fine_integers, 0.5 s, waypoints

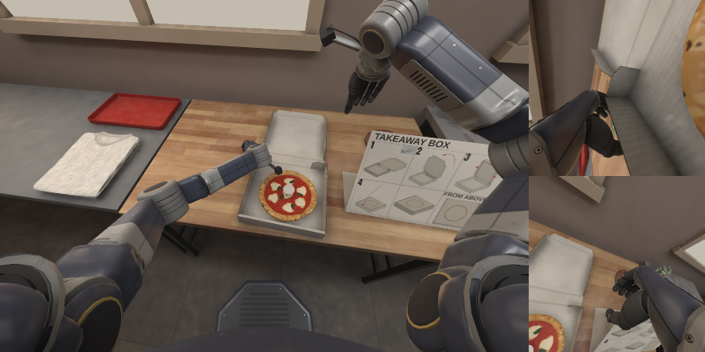R 574 -240 344, 0 0 -100, 86 -51 0, 36, tips 15 22 124, 21 72 126, 4 72 125, -13 73 121, -28 75 109. L 653 81 19, 17 54 -82, -95 30 0, 61, tips 15 -9 124, 21 -85 125, 4 -85 126, -13 -86 122, -28 -86 109. Base. Head 0 54. Camera 108 -1 647, 59 0 -81, 0 -100 0
57398,-24035,34378,-27312,-15506,-88,3563,1537,2173,12396,2094,7225,12550,385,7247,12518,-1289,7335,12133,-2760,7489,10917,65299,8129,1918,-15451,21062,4841,6056,1499,-945,12413,2098,-8487,12531,425,-8515,12551,-1285,-8560,12169,-2775,-8649,10940,0,0,0,10,9412

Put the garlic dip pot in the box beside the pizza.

57405,-24052,34368,-27315,-15508,-85,3581,1548,2142,12401,2091,7207,12525,387,7264,12524,-1292,7322,12131,-2755,7474,10917,65302,8127,1925,-15450,21062,4841,4336,1506,-1774,12413,2094,-7507,12533,418,-7538,12556,-1282,-7580,12170,-2773,-7807,10943,1,0,0,16,9410
